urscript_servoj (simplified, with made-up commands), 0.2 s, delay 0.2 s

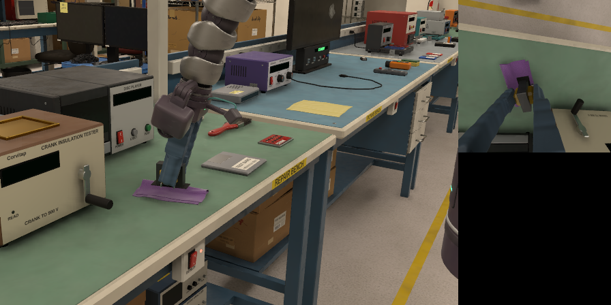R joints -11 22 -3 20 8 7 -8, 668 167 54, 25 9 -97, -30 96 1, 45. Torso joints 352. Camera 60 1024 450, 46 -83 -31, -87 -49 4
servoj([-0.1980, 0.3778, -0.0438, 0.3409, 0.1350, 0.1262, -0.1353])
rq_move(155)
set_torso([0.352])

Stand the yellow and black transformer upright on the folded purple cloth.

servoj([-0.1611, 0.3993, -0.0499, 0.3282, 0.1104, 0.1211, -0.1118])
rq_move(177)
